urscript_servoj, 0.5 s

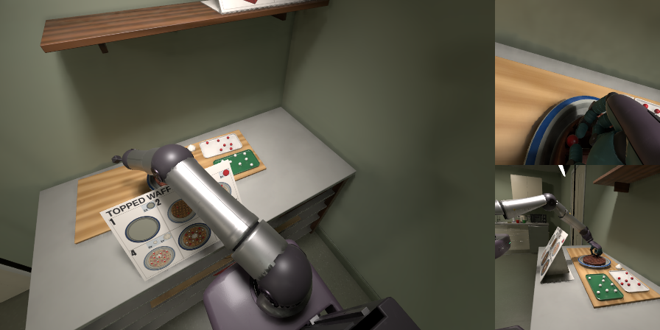R joints -20 75 5 46 -50 46 85, 757 190 41, 0 0 -100, 84 -54 0, 2, tips 18 34 107, 19 58 108, 7 44 66, -10 41 59, -21 41 54. Torso joints 747. Base. Camera 11 117 808, 56 -32 -76, -49 -87 0
servoj([-0.3503, 1.3123, 0.0810, 0.8069, -0.8709, 0.7986, 1.4900])
rq_move(249)
set_thumb([0.018, 0.034, 0.107])
set_index([0.019, 0.058, 0.108])
set_middle([0.007, 0.044, 0.066])
set_ring([-0.010, 0.041, 0.059])
set_little([-0.021, 0.041, 0.054])
set_torso([0.747])
set_base([0.000, 0.000, 0.0000])

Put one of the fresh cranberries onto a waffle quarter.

servoj([-0.3467, 1.3042, 0.0777, 0.8232, -0.8729, 0.7896, 1.4940])
rq_move(255)
set_thumb([0.017, 0.037, 0.105])
set_index([0.019, 0.054, 0.106])
set_ring([-0.010, 0.041, 0.060])
set_little([-0.021, 0.040, 0.054])
